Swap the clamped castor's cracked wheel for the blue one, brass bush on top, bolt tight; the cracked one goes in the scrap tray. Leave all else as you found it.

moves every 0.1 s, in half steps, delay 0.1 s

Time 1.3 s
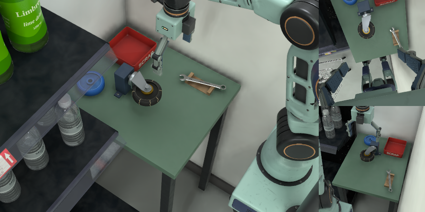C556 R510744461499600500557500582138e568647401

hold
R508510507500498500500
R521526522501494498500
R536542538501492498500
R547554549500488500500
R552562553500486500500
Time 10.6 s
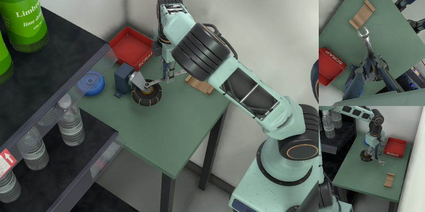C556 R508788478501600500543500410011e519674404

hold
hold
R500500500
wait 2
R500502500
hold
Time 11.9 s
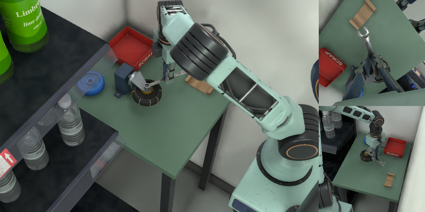C556 R508790479500600500543500410011e519675404

R500504500
R500504500
R500504500
R500500500
hold
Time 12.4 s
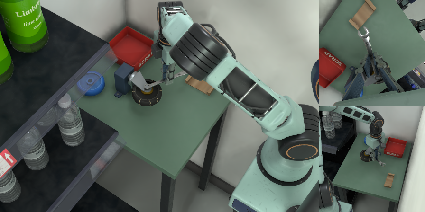C556 R508791479500600500543500410011e519675405

hold
hold
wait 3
R500502500
hold
hold
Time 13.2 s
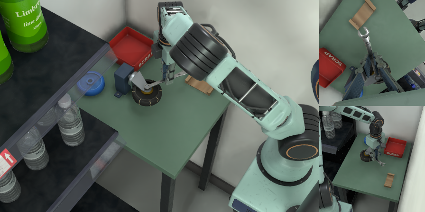C556 R508791479500600500543500410011e519675405

R500502500506500502500
R501502498509500504500
R498502499497500497500
R497502501483500489500
R499502502490500494500
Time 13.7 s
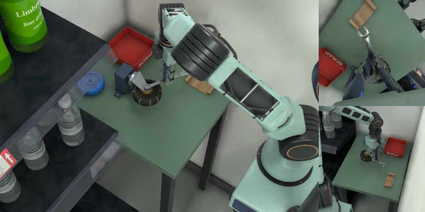C556 R508791479501600497543497410011e518676406

R500502500506500502500
R501502498509500504500
hold
hold
R500500500501500498500
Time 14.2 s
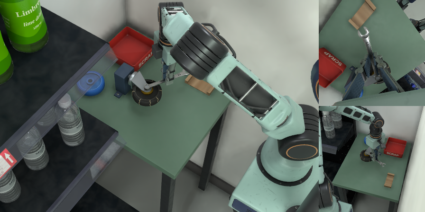C556 R508791479500600500543500410011e519675405

hold
R500502500501500498500
hold
hold
R498502504501494498500
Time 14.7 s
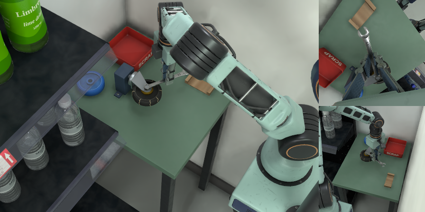C556 R508791479500600500543500410011e519675405

R495502507501488498500
R495502507501486498500
R495502507501486498500
R494500510501484498500
R494500510501482498500
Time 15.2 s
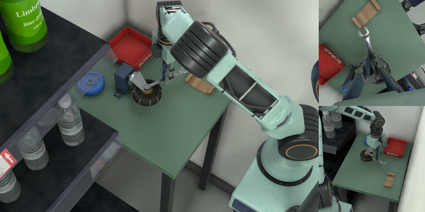C556 R507791480500600500552500415011e519675407

hold
hold
hold
R492502510500480500500
R486502518500466500500
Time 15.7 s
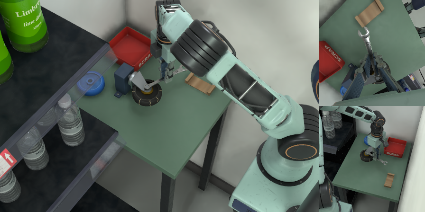C556 R506791481500600500559500419011e519675408

R484500519501462498500
R482500517502464501500
R483502515500466500500
R481502514500466500500
R480502513500466500500e496506509
